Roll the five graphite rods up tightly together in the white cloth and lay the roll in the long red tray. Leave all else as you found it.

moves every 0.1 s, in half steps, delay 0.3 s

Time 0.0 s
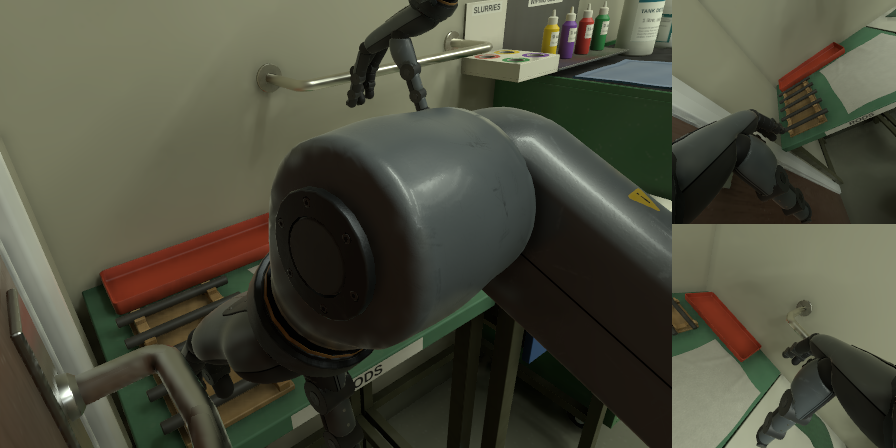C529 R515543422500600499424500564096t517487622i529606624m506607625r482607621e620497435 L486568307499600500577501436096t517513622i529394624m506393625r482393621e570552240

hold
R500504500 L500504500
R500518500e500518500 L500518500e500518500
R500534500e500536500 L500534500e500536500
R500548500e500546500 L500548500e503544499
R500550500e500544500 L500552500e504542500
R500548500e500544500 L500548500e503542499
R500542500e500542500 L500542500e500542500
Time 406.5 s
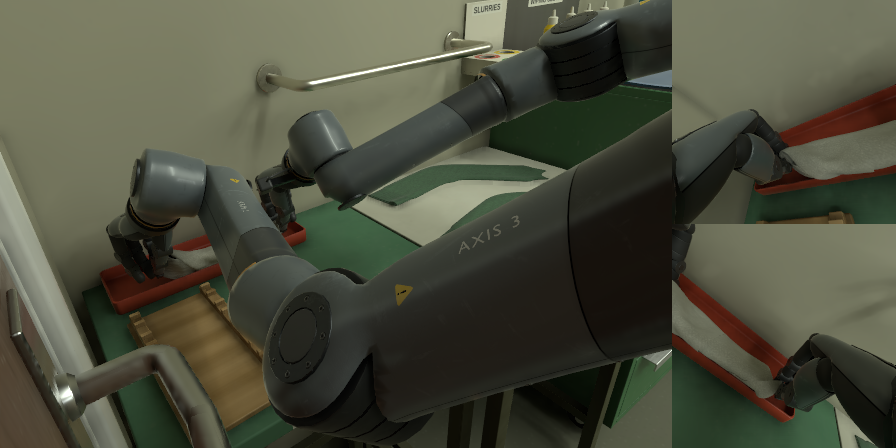C529 R467594427491599513441484579000t515537623i524551625m506549625r487547621e575529404 L423594398491599513581515443000t514459623i524448625m506453624r487453621e500553304

hold
hold
hold
hold
hold
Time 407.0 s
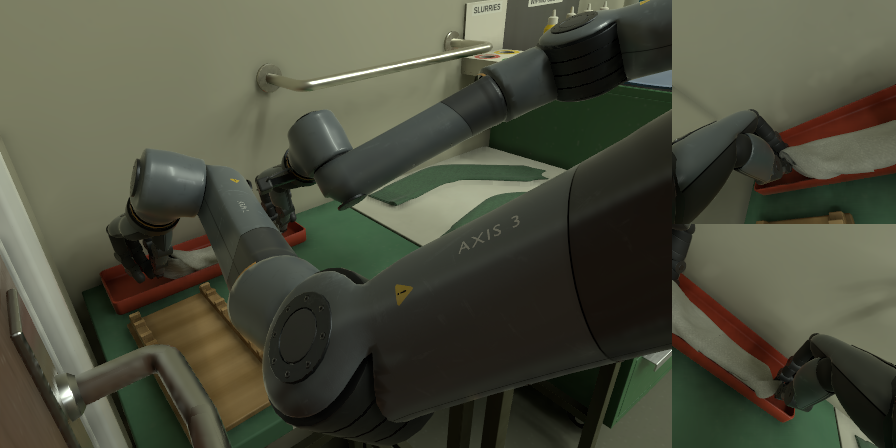C529 R467594427491599513441484579000t515537623i524551625m506549625r487547621e575529404 L423594398491599513581515443000t514459623i524448625m506453624r487453621e500553304

hold
hold
hold
hold
hold
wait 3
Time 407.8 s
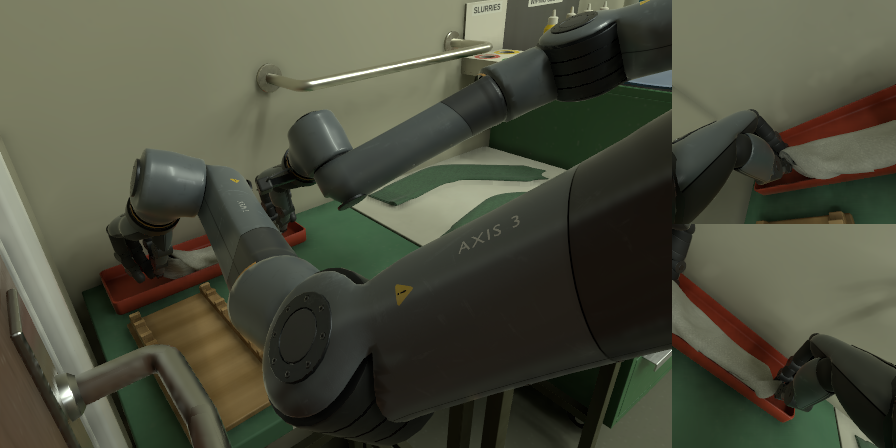C529 R467594427491599513441484579000t515537623i524551625m506549625r487547621e575529404 L423594398491599513581515443000t514459623i524448625m506453624r487453621e500553304

hold
hold
hold
hold
hold
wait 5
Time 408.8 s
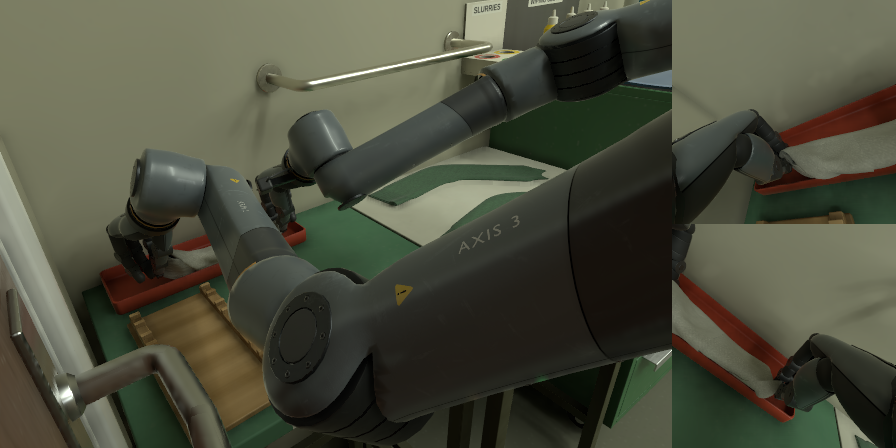C529 R467594427491599513441484579000t515537623i524551625m506549625r487547621e575529404 L423594398491599513581515443000t514459623i524448625m506453624r487453621e500553304

hold
hold
hold
hold
hold
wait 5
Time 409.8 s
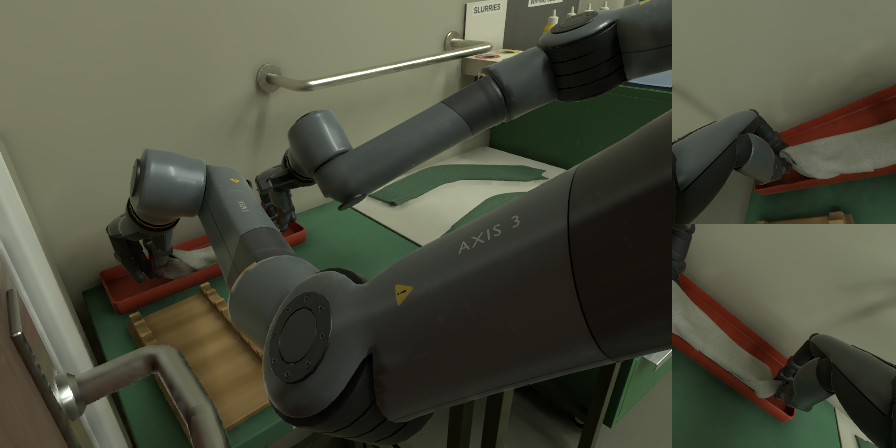C529 R467594427491599513441484579000t515537623i524551625m506549625r487547621e575529404 L423594398491599513581515443000t514459623i524448625m506453624r487453621e500553304

hold
hold
hold
hold
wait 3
R499506506493500496500 L497506505493500496500
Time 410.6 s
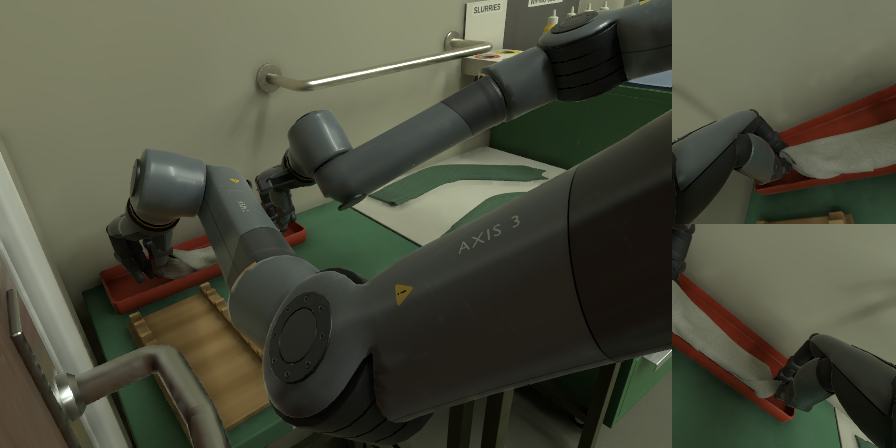C529 R467594427491599513441484579000t515537623i524551625m506549625r487547621e575529404 L423594398491599513581515443000t514459623i524448625m506453624r487453621e500553304

R495514511486500492500 L495514509488500493500
R495516509486500492500 L495516509489500491500
R496514502490500494500 L498516503491500492500
R501510498 L501510498493500496500
R502506497497500498500 L502506497
R503504499 L503502499
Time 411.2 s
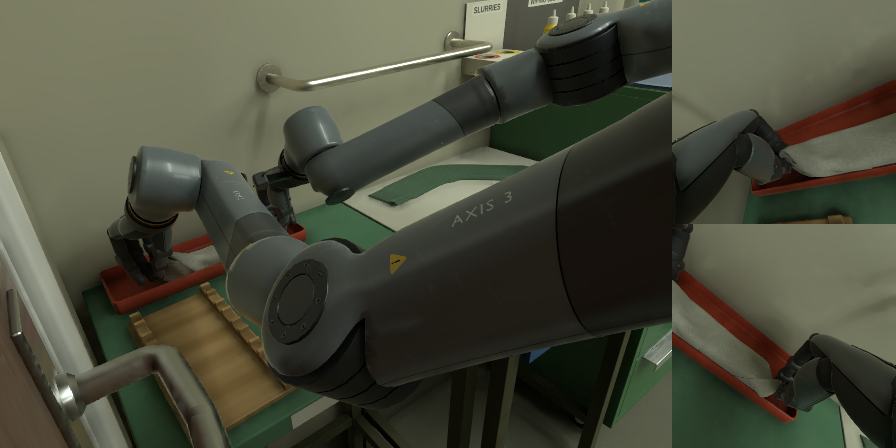C529 R466597428495600506440492580000t515537623i524551625m506549625r487547621e573529400 L423597399495600507582508443000t514459623i524448625m506453624r487453621e499550309

hold
hold
hold
hold
L501500498498500499500
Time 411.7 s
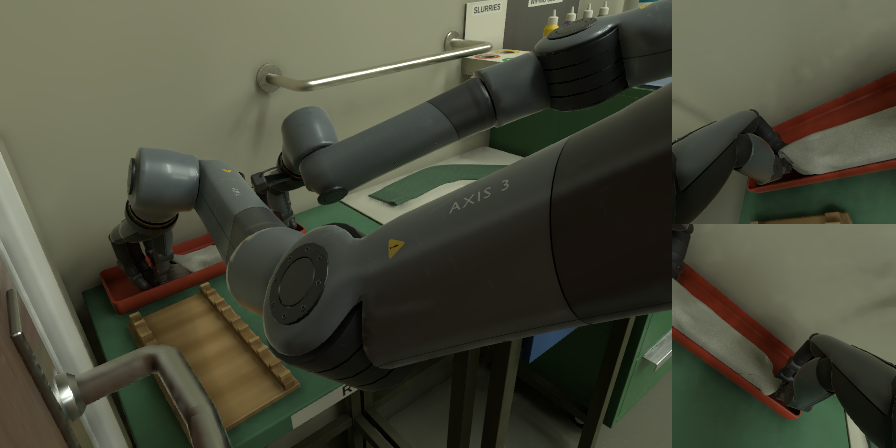C529 R466598427497600503440496580000t515537623i524551625m506549625r487547621e571530397 L423598399497600504582504442000t514459623i524448625m506453624r487453621e499549311

hold
L500498500500500500500
hold
hold
L500500500t508466482
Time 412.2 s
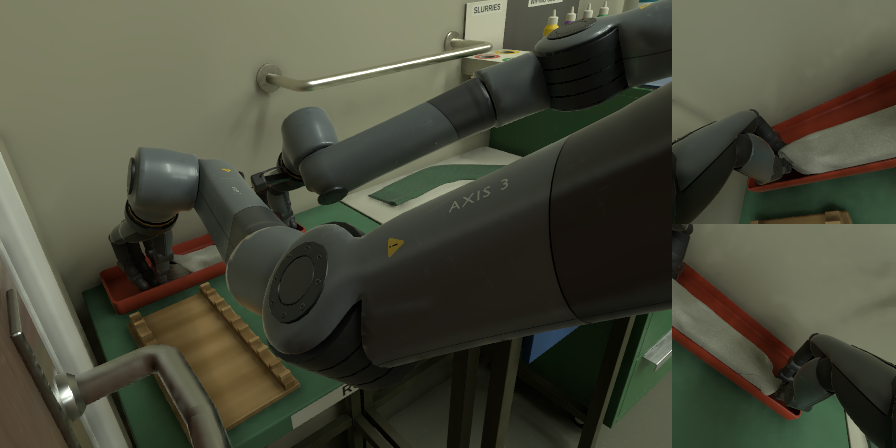C529 R466598427497600503440496580000t515537623i524551625m506549625r487547621e571530397 L423598398498600503582504442000t514459623i524448625m506453625r487453621e499549311

hold
hold
hold
hold
hold
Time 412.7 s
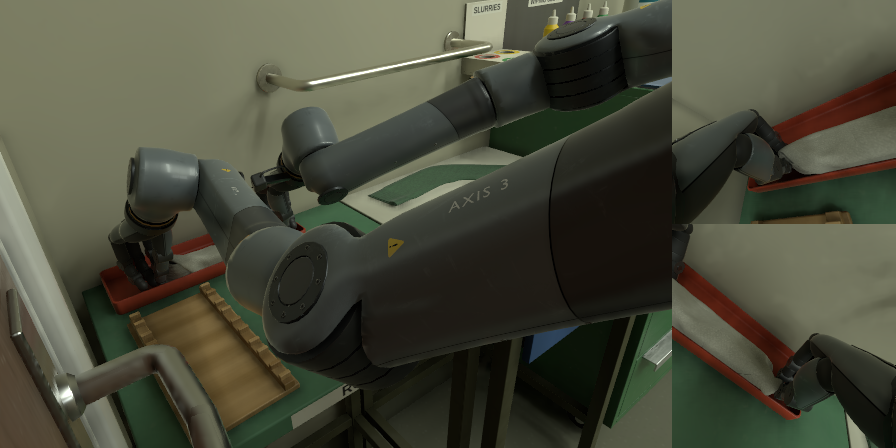C529 R466598427497600503440496580000t515537623i524551625m506549625r487547621e571530397 L423598398498600503582504442000t514459623i524448625m506453625r487453621e499549311

hold
hold
hold
hold
hold
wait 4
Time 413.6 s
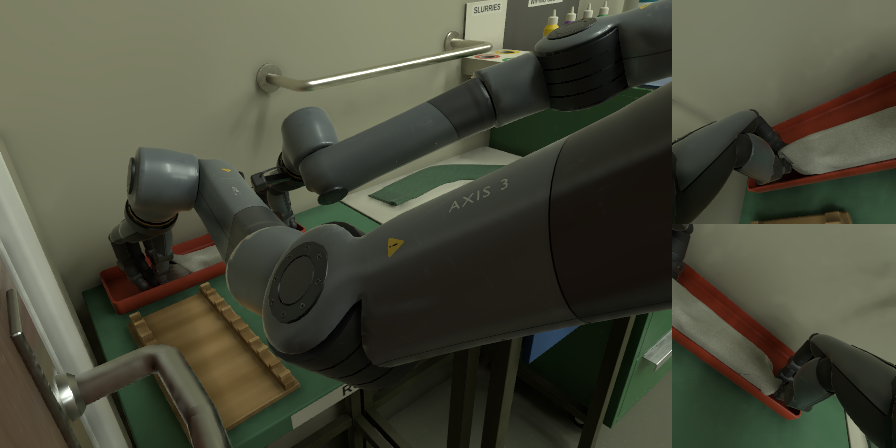C529 R466598427497600503440496580000t515537623i524551625m506549625r487547621e571530397 L423598398498600503582504442000t514459623i524448625m506453625r487453621e499549311

hold
hold
hold
hold
hold
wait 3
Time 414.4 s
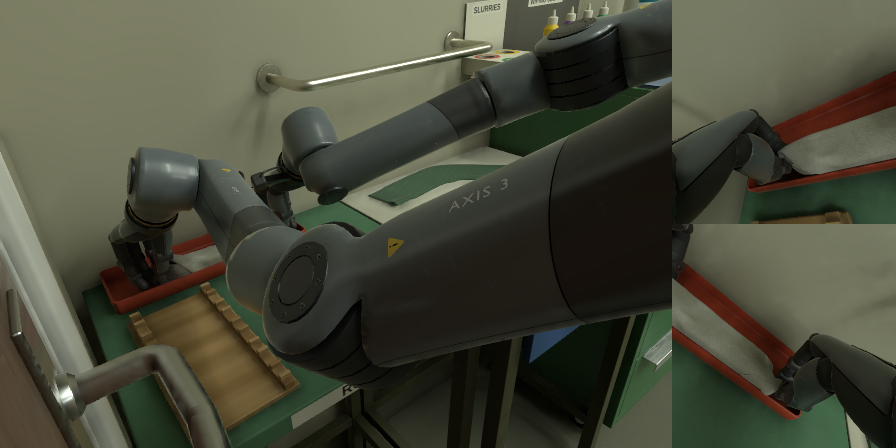C529 R466598427497600503440496580000t515537623i524551625m506549625r487547621e571530397 L423598398498600503582504442000t514459623i524448625m506453625r487453621e499549311

hold
hold
hold
hold
hold
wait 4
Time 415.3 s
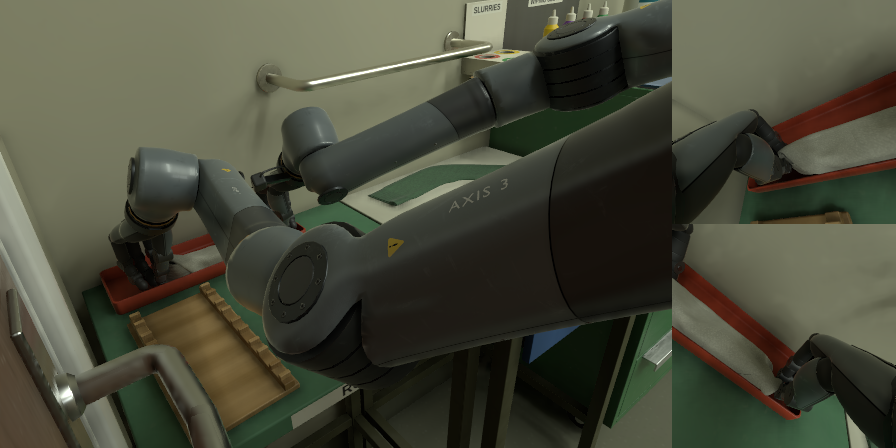C529 R466598427497600503440496580000t515537623i524551625m506549625r487547621e571530397 L423598398498600503582504442000t514459623i524448625m506452625r487453621e499549311

hold
hold
hold
hold
hold
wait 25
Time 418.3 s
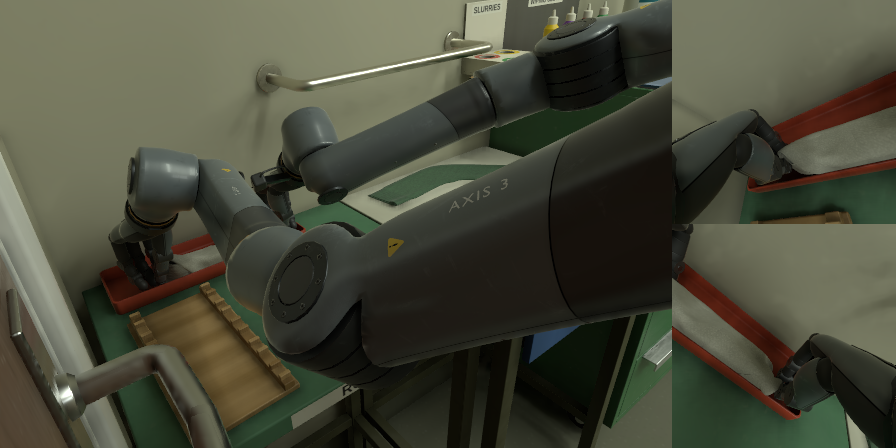C529 R466598427497600503440496580000t515537623i524551625m506549625r487547621e571530397 L423598398498600503582504442000t514459623i524448625m506452625r487453621e499549311

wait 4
Rt506531485i498481491m500490494r500502500 Lt507471486i498521491m500508495r500498500
Rt504516494i500495497m500501497r499508500 Lt505487494i499507496m500498498r499492500
Rt502499499i501507499m500512500r499517502 Lt503505500i501492500m500490501r499488501
Rt502493500i501512500m500512500r499511500 Lt503511501i501492499m500487500r499491500
Rt502490501i501511499m500511500r499508499 Lt503513501i501488499m500489500r499492500
Rm500505500 Li501492500r499494500
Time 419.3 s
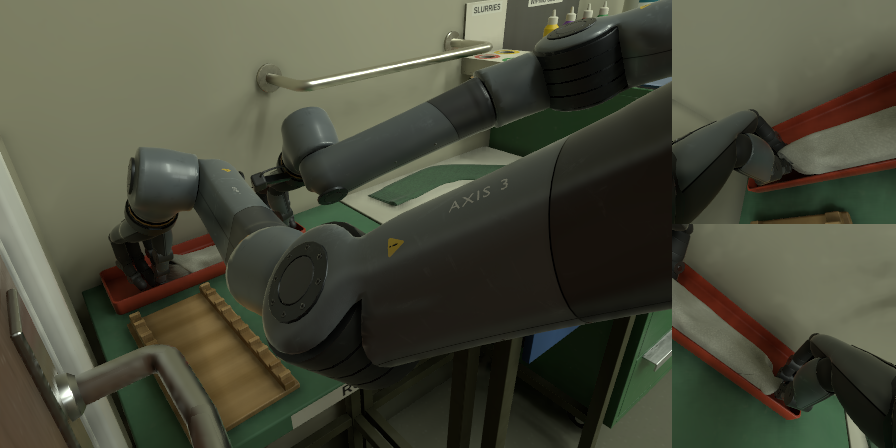C529 R466598427497600503440496580000t515539623i524553625m506552625r487552621e571530397 L423598398498600503582504442000t514459623i524447625m506449624r487448621e499549311

Rt500496501i500502500 Lt500503500i500497500
R501500498t499497501r500502500
R502498501t499494501i500501501m500502500r500503500 L498498499t500503500i500498500m500497500r500497500
R502496504i500502500 L496496500m500497500
R504492505t500495500 L494490499i500498500
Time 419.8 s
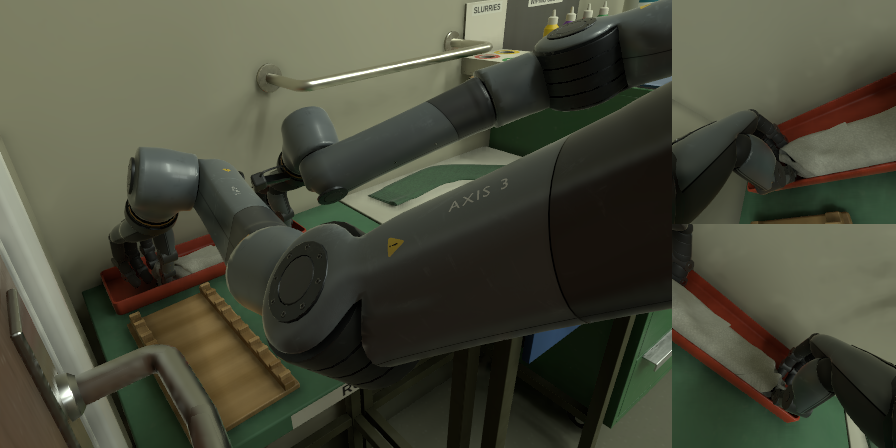C529 R466598428497600503440496580017t517531623i525564625m506564625r486563621e571530397 L423598399498600503582504442018t517470623i525436625m506437624r486437621e499549311

R504486505t500498500i500499500m500499500r500499500 L495486497i500499500r500499500
R505480503502500501500t500496500i500501500m500502500r500501500 L495480497i500499500m500499500r500498500
R503476502t500500499m500502500 L498476496502500501500m500499500
R503470499503500502500t500501500r500502500 L500468496503500502500
R504462498505502503500t500502500 L502464497505500503500
